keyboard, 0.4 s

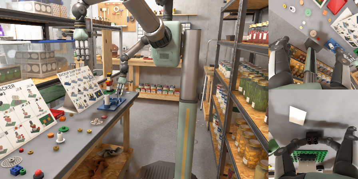R -117 489 1772, -14 99 0, -15 -2 -99, 26, tips 0 -25 128, 23 95 136, 0 19 130, -23 95 136. L -283 105 1102, 0 100 1, -31 0 95, 126, tips 0 76 145, 23 -74 147, 0 -74 147, -23 -74 147. Base. Camera 502, 0 25 97, 100 -1 0

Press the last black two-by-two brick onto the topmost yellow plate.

R> r21 x16 thumb 0 1 1 ring 0 -4 3
